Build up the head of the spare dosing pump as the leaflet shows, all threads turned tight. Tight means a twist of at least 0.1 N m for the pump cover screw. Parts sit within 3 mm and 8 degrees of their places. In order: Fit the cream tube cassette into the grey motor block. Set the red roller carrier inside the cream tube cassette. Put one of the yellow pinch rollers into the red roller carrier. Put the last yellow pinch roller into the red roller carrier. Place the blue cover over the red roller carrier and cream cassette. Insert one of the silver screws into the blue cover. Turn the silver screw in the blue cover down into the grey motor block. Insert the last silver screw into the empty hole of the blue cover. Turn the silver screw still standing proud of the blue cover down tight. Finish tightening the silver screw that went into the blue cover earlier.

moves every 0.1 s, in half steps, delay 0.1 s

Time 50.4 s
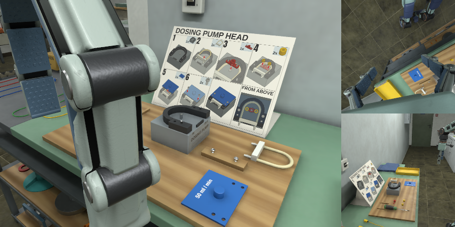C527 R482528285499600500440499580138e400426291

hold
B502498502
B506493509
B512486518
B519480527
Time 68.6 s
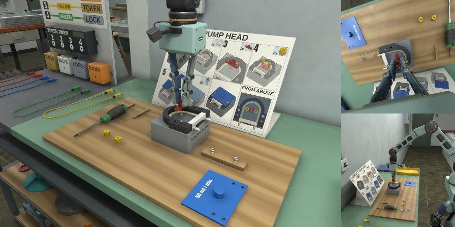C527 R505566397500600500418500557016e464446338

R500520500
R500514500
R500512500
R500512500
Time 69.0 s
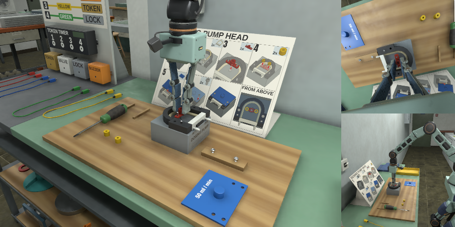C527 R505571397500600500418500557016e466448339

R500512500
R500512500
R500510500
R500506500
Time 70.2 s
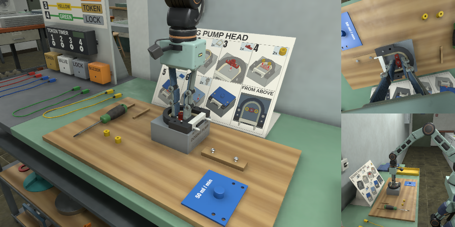C527 R506574397500600500417500556023e467450340

R493466499500500500509
R486466501
R476470503
R465478504
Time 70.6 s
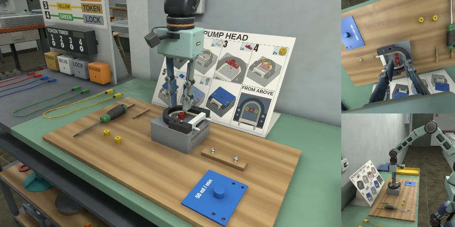C527 R503567397500600500417500556032e464446338

R456484504
R445492505
R432496505
R420498507500502500500
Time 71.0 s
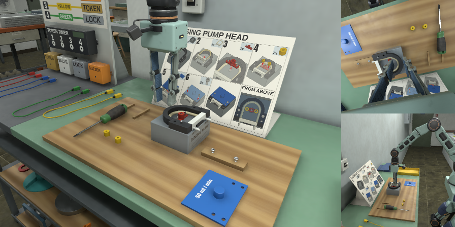C527 R493564398500600500417500556032e458442337

R420502507
R427506505
R435512505
R439518506
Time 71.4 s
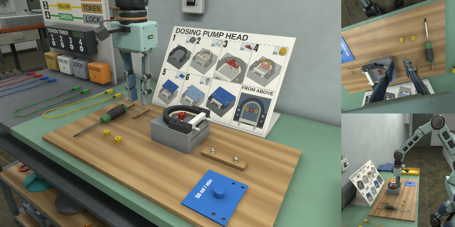C527 R476565399501600500418500557032e450438337

R445524505
R446530504
R444540504
R442550505
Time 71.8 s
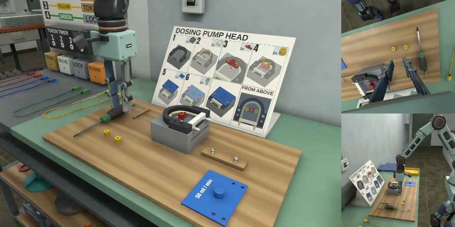C527 R464571400500600500418500557032e446438340

R445550505
R456542504
R472526502
R489510501
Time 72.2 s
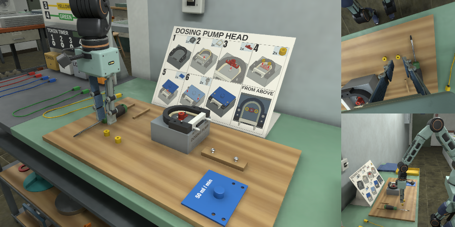C527 R453581401500600500418500557032e443441347

hold
R500500500
hold
R501510498
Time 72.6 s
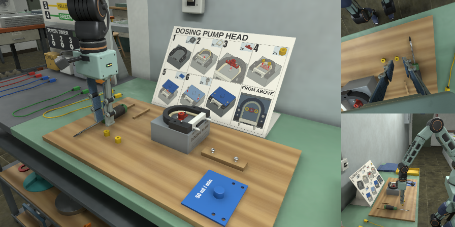C527 R452581401500600500418500557032e443442347

R505528497
R505536497
R504534498
R501524498
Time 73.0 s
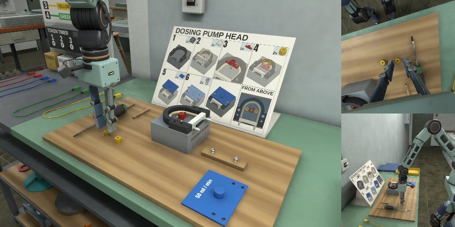C527 R453587400500600500418500557032e444444350

R500510500
hold
hold
R500500500500500500479
R500500500
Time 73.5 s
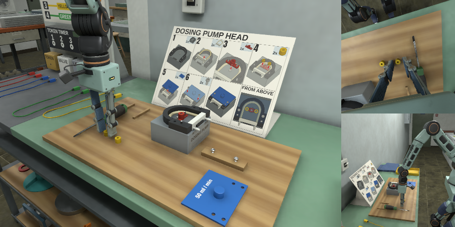C527 R453589400500600500418500557032e445446352

hold
hold
R500500500500500500494
hold
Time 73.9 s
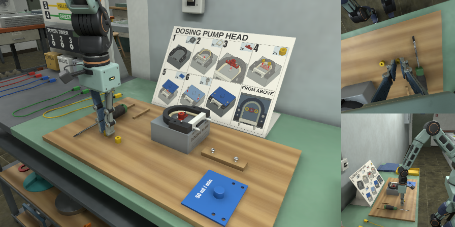C527 R453590400500600500418500557015e445446352

hold
hold
R503484500
R507464498
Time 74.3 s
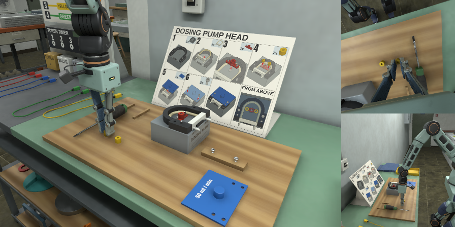C527 R453589400500600500418500557015e445446352

R520448496
R531442495
R542436494
R548438494
